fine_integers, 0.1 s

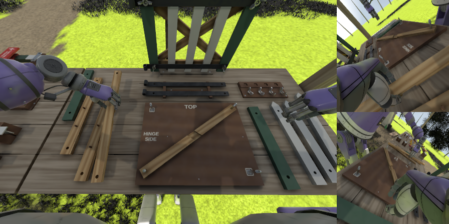R 312 -430 993, 0 0 -100, 3 100 0, 20, tips 15 29 125, 24 64 126, 6 65 126, -10 40 66. L 417 266 896, 0 0 -100, 0 100 0, 30, tips 16 -23 124, 21 -69 126, 4 -68 125, -12 -68 121. Base. Head 0 60. Camera 138 0 1333, 50 0 -87, 0 -100 0
31192,-42954,99263,444,31400,-61,2029,1508,2906,12471,2377,6419,12551,608,6450,12558,-995,4010,6576,41686,26627,89557,15,31401,20,3038,1590,-2316,12434,2074,-6868,12565,363,-6839,12492,-1248,-6771,12128,0,0,0,16,10516

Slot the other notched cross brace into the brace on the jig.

31177,-42963,99221,443,31406,-62,2062,1513,2893,12473,2379,6476,12557,606,6456,12555,-993,4009,6585,41174,24826,94757,-671,31482,20,1516,1591,-4723,11733,2028,-5319,12138,395,-6130,12280,-1243,-6476,12035,0,-8,0,19,10488
